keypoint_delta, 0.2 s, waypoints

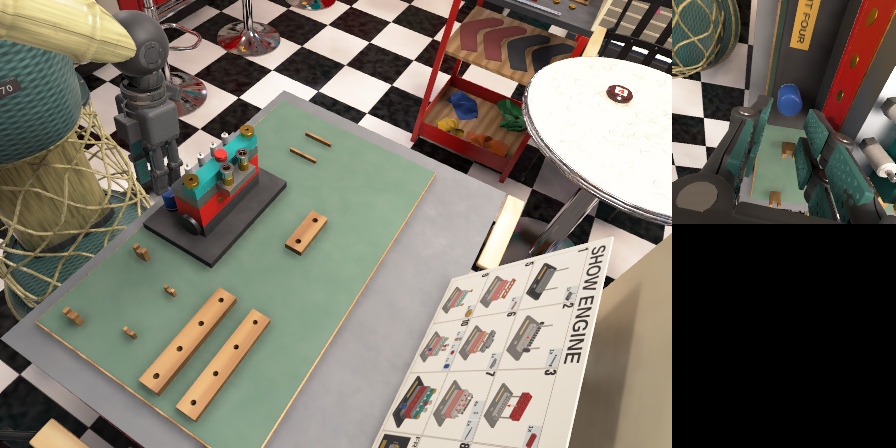R -253 605 536, -4 99 -16, 81 -6 -58, 34. Base. Camera 724, 8 80 60, 100 -10 0

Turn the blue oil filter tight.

R475512458543498567535502556 B500500500
